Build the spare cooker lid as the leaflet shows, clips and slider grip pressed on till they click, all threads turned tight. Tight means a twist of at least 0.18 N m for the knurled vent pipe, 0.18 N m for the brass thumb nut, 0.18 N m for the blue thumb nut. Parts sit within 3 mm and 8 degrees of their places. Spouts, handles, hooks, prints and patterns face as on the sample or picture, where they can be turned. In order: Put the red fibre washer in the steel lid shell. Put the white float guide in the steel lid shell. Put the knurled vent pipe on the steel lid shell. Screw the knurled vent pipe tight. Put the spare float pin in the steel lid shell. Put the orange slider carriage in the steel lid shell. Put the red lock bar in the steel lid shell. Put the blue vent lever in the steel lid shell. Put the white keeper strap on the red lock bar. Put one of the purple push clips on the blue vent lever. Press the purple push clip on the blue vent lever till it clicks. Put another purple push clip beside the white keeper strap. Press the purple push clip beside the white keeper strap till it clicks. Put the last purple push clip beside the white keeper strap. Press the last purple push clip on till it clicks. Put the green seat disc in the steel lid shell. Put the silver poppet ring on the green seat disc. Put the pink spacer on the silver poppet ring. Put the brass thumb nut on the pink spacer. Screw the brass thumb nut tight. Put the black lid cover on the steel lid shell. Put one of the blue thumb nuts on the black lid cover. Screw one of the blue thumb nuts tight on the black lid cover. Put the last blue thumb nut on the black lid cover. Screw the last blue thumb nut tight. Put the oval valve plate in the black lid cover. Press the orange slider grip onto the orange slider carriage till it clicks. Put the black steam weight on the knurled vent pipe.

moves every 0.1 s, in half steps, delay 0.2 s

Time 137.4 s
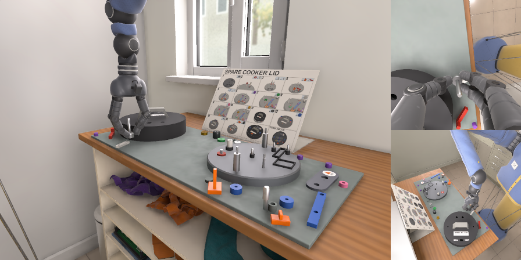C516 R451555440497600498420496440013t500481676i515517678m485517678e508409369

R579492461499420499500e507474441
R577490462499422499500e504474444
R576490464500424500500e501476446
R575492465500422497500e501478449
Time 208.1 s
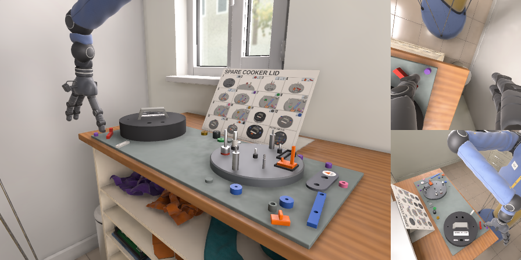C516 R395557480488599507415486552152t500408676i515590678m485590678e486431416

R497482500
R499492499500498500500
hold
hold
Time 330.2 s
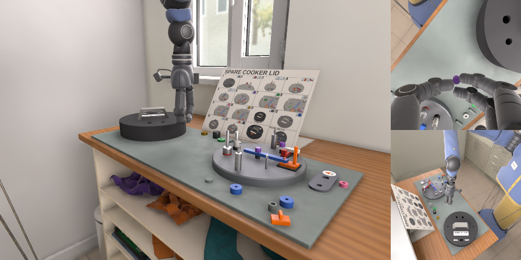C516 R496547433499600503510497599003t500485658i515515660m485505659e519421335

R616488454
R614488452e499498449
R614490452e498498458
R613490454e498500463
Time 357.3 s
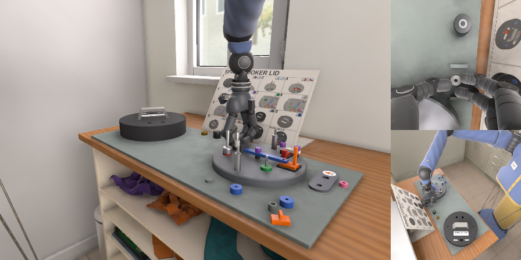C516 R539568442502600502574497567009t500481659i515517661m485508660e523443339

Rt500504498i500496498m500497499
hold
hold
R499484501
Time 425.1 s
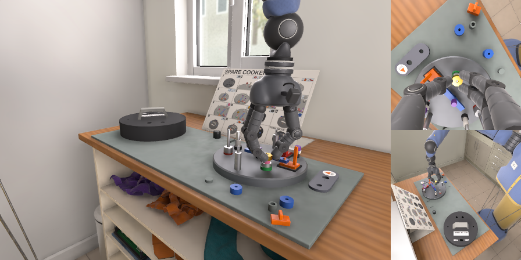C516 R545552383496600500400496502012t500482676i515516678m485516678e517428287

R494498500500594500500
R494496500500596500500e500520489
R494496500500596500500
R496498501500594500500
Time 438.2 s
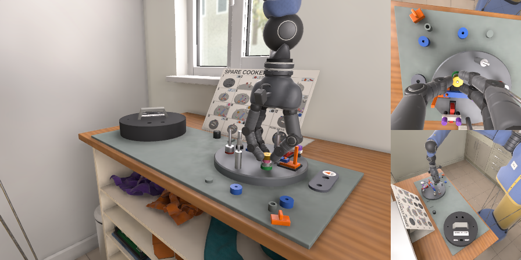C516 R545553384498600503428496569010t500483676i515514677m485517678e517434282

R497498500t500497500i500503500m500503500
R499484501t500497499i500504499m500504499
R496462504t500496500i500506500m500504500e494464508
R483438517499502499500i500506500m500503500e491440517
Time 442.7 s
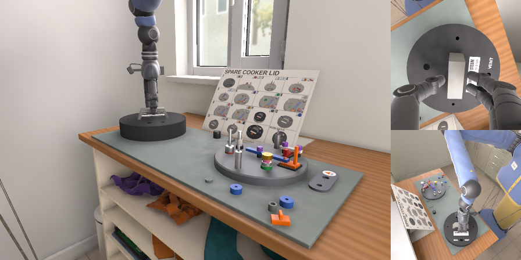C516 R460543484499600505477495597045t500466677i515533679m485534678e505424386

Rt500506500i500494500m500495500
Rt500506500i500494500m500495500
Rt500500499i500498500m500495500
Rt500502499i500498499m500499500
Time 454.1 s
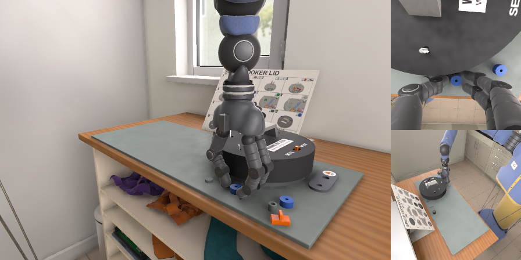C516 R523563366501600499570498429030t500474676i515526678m485525678e512430271

Rt500500501i500499500m500501500
Rt500498501m500501501
Rt500503501i500497501m500497501
hold
Ri500496500m500495500
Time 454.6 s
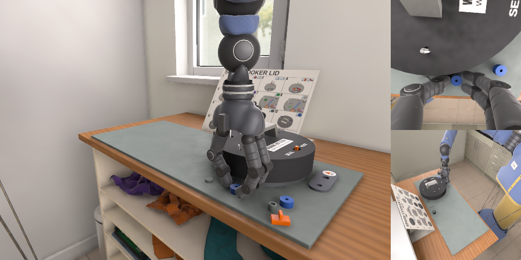C516 R523563366501600499570498429026t500475677i515524677m485524678e512430271

Rt500505500i500495500m500495500
Rt500505500i500495500m500495500
Rt500501500i500495500m500499500
Ri500498500
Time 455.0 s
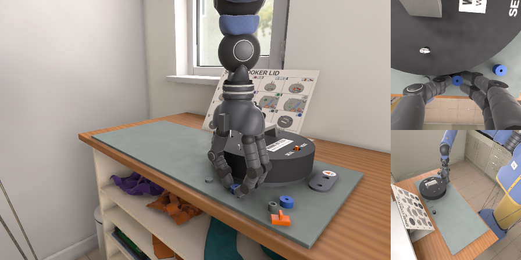C516 R523563366501600499570498429017t500480677i515520678m485519678e512430271

Rt500504498i500498499m500496498
Rt500508497i500497498m500494498
hold
R497490503
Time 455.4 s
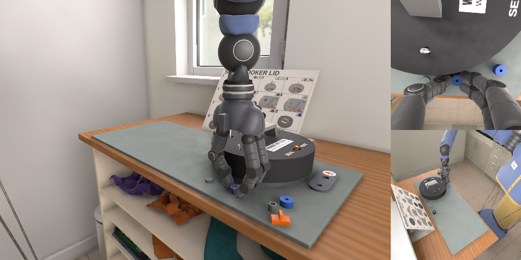C516 R523563366501600499570498429015t500480677i515518678m485519678e512429271

R496478501i500496499
R497458500
R499436501
R504418510500498500500
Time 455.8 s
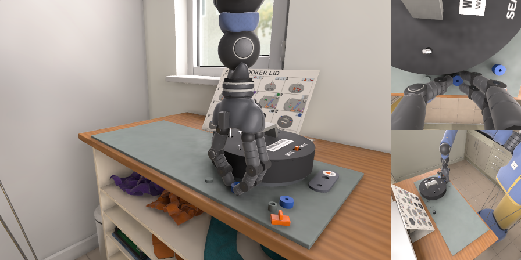C516 R523561366501600499570498429014t500482677i515518678m485518678e512429271

R514404523500492500500e487452504
R530410546500488500500t500507497i500495498m500494498e496446534
R549430572499484501500t500508497m500493498
R563454592499484501500i500494498
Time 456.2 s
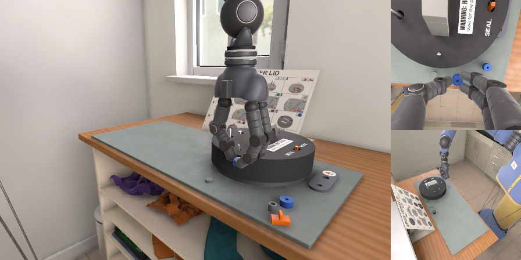C516 R525545368501600499572499430014t500482677i515518678m485518678e509421269

R569470599499484499500t500507498i500495499
R570476597499484499500t500506498i500496499m500494498
R568476598501484499500t500507498e517486605
R567478597501484499500t500508497i500495498m500493498
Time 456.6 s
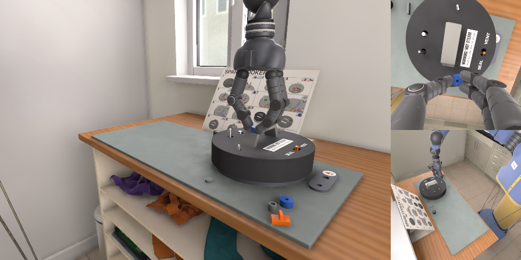C516 R538534386501600499579499439013t500482676i515518678m485518678e513413288

R565484595500484497500i500494498
R557502581500488497500
R545524562500490497500
R527538538
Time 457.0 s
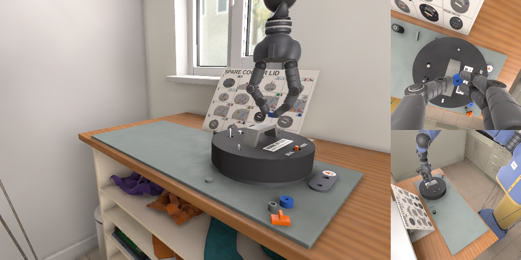C516 R554530407500600498586499449013t500482677i515518678m485518678e516411311

R509540516503498497500
R499528501503498497500
R497512497
Rt500505498i500496498m500495498
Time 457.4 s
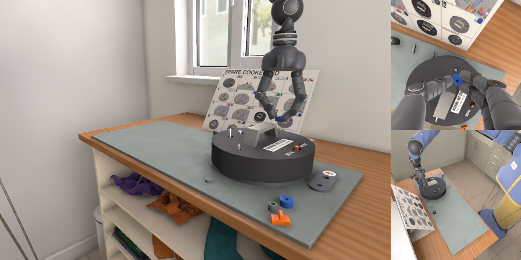C516 R561537416501600499588499453013t500482677i515518678m485518678e518415322

hold
Ri500496499
R497500506t500506498
R497508511
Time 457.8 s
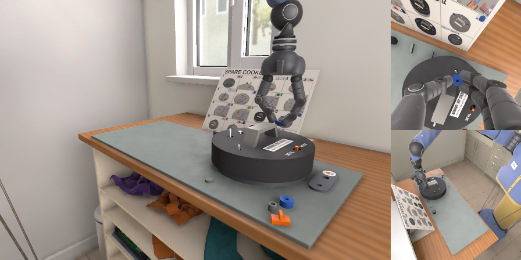C516 R561539416501600499589498454013t500482677i515518678m485518678e519416322

R498512516
R500510514
R498506510
hold
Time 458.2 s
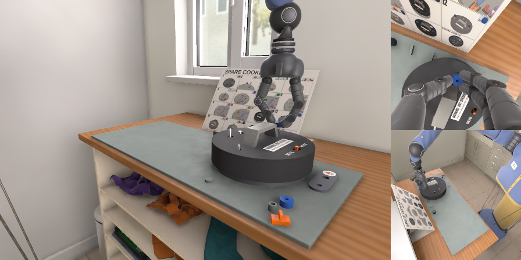C516 R561541418501600499589498454014t500482677i515518678m485518678e519418324

hold
hold
hold
hold
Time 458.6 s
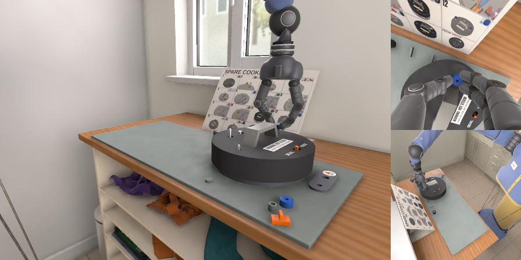C516 R561542419502600499589498454014t500482677i515518678m485518678e519418325

R499498501
R500500503
R499502501
R497502500
R496500498
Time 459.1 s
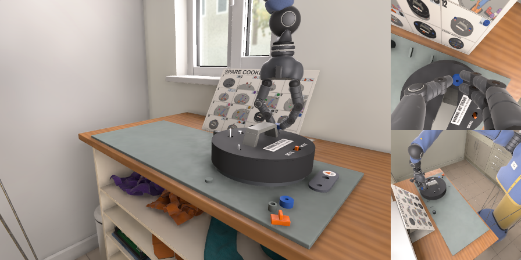C516 R561543420502600499589498454014t500482677i515518678m485518678e519419325

R496502498
R497502500
R499502501
R497502503
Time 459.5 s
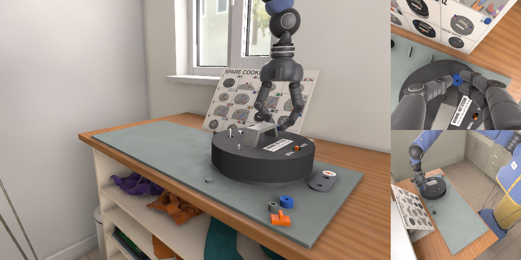C516 R561544419502600499589498454014t500482677i515518678m485518678e519419325

R496502501
R497500500
hold
hold
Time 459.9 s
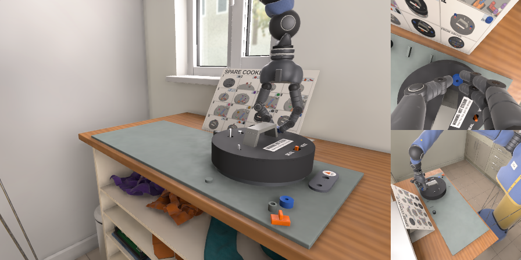C516 R561545419502600499589498454013t500482677i515517678m485518678e520420325

R499498501497524497500t500507497i500496498m500494498
R497498503494550494500
R498498504493574493500t500508497i500496498e503516530
R498498504492592491500t500509497i500495498m500493498
R498498504489600494500t500510496i500494498m500492497
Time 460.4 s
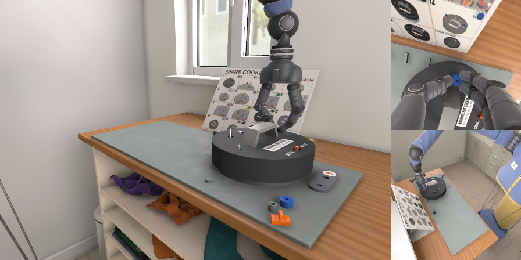C516 R561545419503600497579496439013t500482676i515517678m485518678e520421327

R501498501487604495500
R501498501489608497500
R503498500493610498500t500509497e505536534
R501498499497610500500
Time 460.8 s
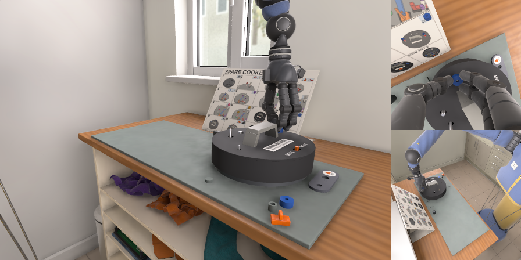C516 R562545420502599487518487402012t500483676i515517678m485518678e521426335

R500498497499608501500e506530500
R499498496499606501500
R499498496500602500500e509532478
R497498497500598500500
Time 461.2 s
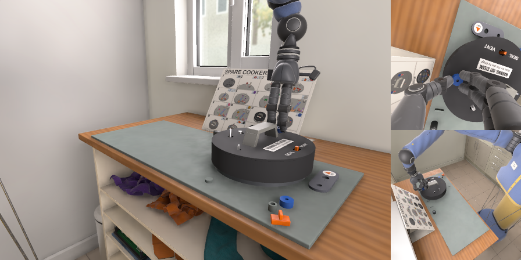C516 R563545419490599487441484421012t500483676i515517678m485517678e522432337

R497498497500596497500
R496498496500594497500
R494498497500592494500e506530448
R493498498499590493500
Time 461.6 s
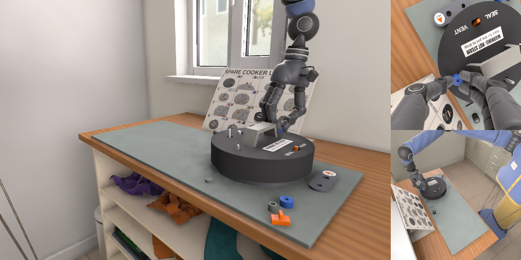C516 R563545419485599497403484482012t500483676i515517678m485518678e524438328

R494498500499588493500
R494498500496588493500
R493498501495590491500e502516487
R494498503493586493500
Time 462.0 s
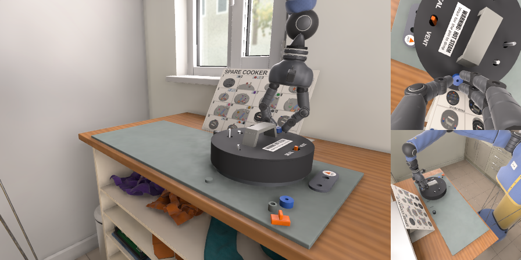C516 R563545418490599505413489547012t500483676i515517678m485517678e524444317

R496498504493584496500e498488507
R496498504494584497500e498484513
R497498503493586498500e499490520
R497498503493588498500e499484528
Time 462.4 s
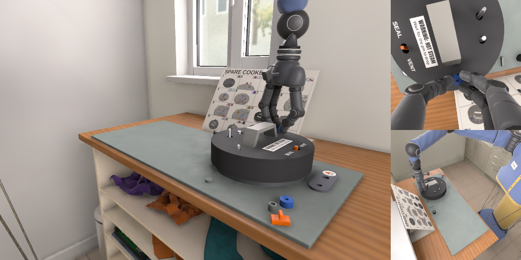C516 R562545418498600504459496591012t500483677i515517677m485517678e524444316

R497498503494588500500
R496498501497590500500e500500511
R497498500500592500500e498488507
R497498500500594500500
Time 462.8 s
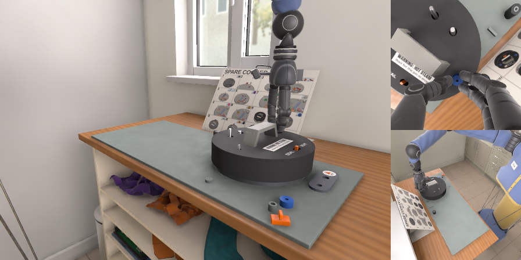C516 R562545418500600500523500597012t500482677i515516677m485517677e524441319

R499498501500596500500e503516506
R497500503500596500500
R497498503500594500500
R499498501500568500500
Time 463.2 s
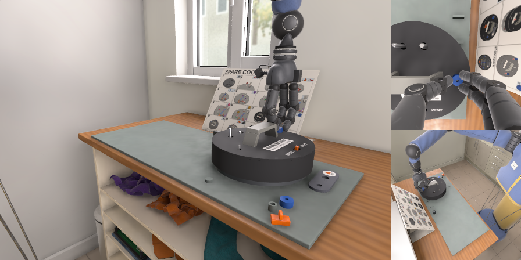C516 R562545419499600500580501559012t500482677i515516677m485517677e524441319

R497498500500530500500e500502503
R497498500
hold
Rm500494498
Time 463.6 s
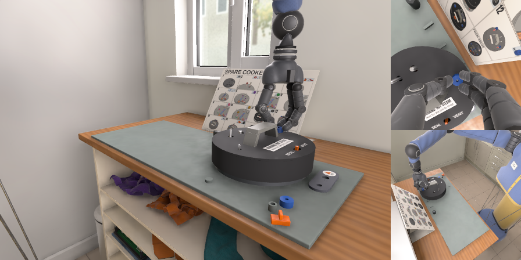C516 R562545419499600500599501515012t500482677i515516677m485517677e525444319

R497500500500494500500t500504498i500498499m500497499
R499500501499486499500t500499500i500501500m500501500e498488507
R499496501499474499500t500498500i500502500m500502500e497474511
R499494501500460500500t500498500i500503500m500504500
